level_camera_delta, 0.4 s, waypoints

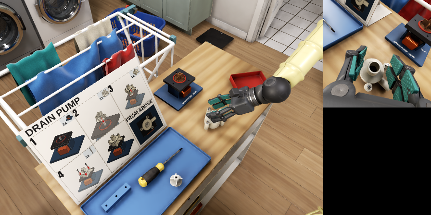R 200 743 587, -72 68 17, 22 -1 97, 56. Camera 817, 0 78 63, 100 0 0

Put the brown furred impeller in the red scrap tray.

R491448529500518499505
